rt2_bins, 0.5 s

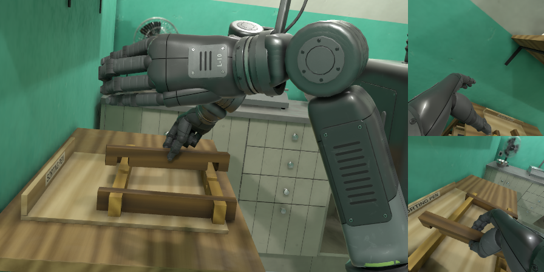R 455 -230 112, 41 5 -91, 13 -99 0, 20, tips 14 29 124, 23 64 125, 7 64 125, -10 43 56, -22 42 51. L 498 262 349, 34 -88 -33, -94 -34 -5, 96, tips 15 12 123, 21 -106 124, 4 -106 125, -13 -107 122, -28 -104 102. Base. Camera 489 832 406, -10 -97 -22, -99 8 11

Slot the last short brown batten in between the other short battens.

0 126 128 117 130 128 108 241 129 128 127 128 128 128 128 128 128 128 128 128 128 128 128 128 128 128 128 128 128 0 128 128 128 128 128 128 128 128 128 128 128 128 128 128 128 128 128 128
